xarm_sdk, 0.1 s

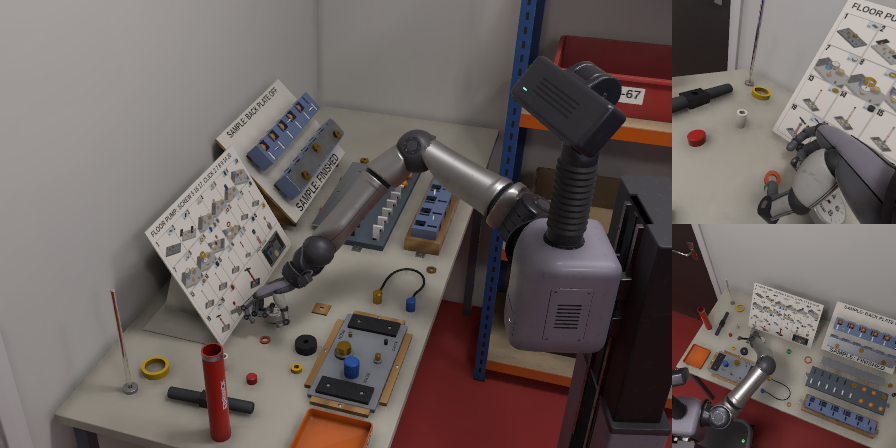R 601 -159 43, 8 46 -89, 98 -19 -1, 30, tips 13 10 91, 13 68 91, 5 37 62, -8 34 56. Base. Camera 400 1149 1126, 3 -85 -53, -100 -4 0
arm.set_servo_cartesian([601.5, -159.0, 42.9, -179.7, -27.6, 79.1])
arm.set_gripper_position(315)
arm.move_thumb(12.9, 10.1, 90.8)
arm.move_index(12.9, 68.4, 90.9)
arm.move_middle(5.2, 36.7, 62.5)
arm.move_ring(-8.1, 33.7, 55.5)
base.move(0.0, 0.0, 0.0)

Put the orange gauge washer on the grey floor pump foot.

arm.set_servo_cartesian([604.8, -161.4, 25.9, -179.8, -28.1, 84.0])
arm.set_gripper_position(313)
arm.move_thumb(12.8, 9.9, 90.3)
arm.move_index(13.0, 67.7, 91.0)
arm.move_middle(5.2, 36.7, 62.8)
arm.move_ring(-8.2, 33.8, 55.9)
base.move(0.1, 0.1, 0.0)
